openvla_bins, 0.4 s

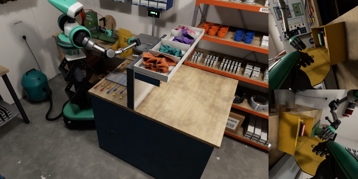R -16 -520 2189, 26 -17 95, -96 -19 22, 79, tips 15 0 124, 21 94 126, 4 94 126, -12 95 122, -27 92 108. L -225 -627 2330, 78 11 62, -46 -56 68, 80, tips 15 1 124, 21 -94 125, 4 -94 125, -12 -95 121, -27 -94 107. Base. Camera 1982, 1 -78 -63

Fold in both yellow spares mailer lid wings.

135 126 135 128 127 127 209 128 128 128 128 128 128 128 128 128 128 128 128 128 128 128 134 125 135 128 128 128 211 128 128 128 128 128 128 128 128 128 128 128 128 128 128 128 128 128 128
